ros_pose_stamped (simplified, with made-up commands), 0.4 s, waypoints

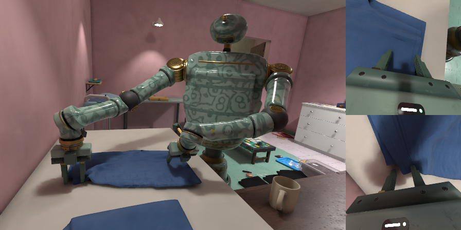R 554 -455 856, -1 0 -100, -55 84 0, 39. L 313 -156 871, -53 -35 -77, -55 84 0, 60. Base. Camera 1004 -21 1227, -95 -22 -22, -25 97 7
right_pose: {position: {x: 0.5542, y: -0.4548, z: 0.8558}, orientation: {x: 0.286, y: -0.958, z: 0.000, w: 0.005}}
right_gripper: {position: 0.0392}
left_pose: {position: {x: 0.3131, y: -0.1556, z: 0.8715}, orientation: {x: 0.268, y: -0.902, z: 0.097, w: 0.324}}
left_gripper: {position: 0.0602}
base: {forward: 0.0000, left: 0.0000, turn_left: 0.000}

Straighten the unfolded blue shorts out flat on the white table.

right_pose: {position: {x: 0.5533, y: -0.4541, z: 0.8543}, orientation: {x: 0.286, y: -0.958, z: 0.003, w: 0.003}}
right_gripper: {position: 0.0329}
left_pose: {position: {x: 0.3134, y: -0.1558, z: 0.8714}, orientation: {x: 0.269, y: -0.902, z: 0.096, w: 0.323}}
base: {forward: 0.0002, left: 0.0001, turn_left: 0.000}
